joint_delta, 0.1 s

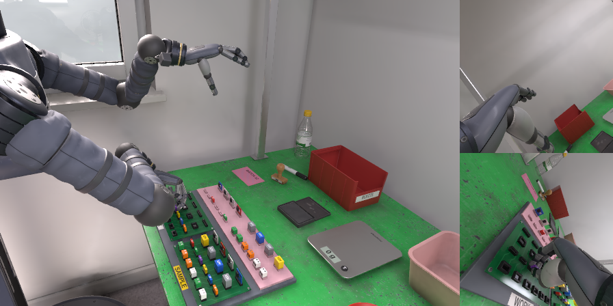R joints 43 5 -92 95 1 -114 81, 411 -9 787, 3 -44 -90, 99 -10 8, 0, tips 12 41 122, 23 53 125, 6 55 125, -10 43 56, -22 42 51. L joints 60 13 -50 117 4 -83 47, 586 -26 1192, 64 -18 -74, -71 20 -67, 96, tips 15 12 123, 21 -106 124, 4 -106 125, -13 -107 122, -28 -104 102. Torso joints 725. Base. Camera 164 -823 1421, 42 78 -46, 89 -46 3

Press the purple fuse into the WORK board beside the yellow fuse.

R492504495490503514503500t510540474i495478488m499475485r500500500l500500500 L501500501496502502499500 T499 B500500500
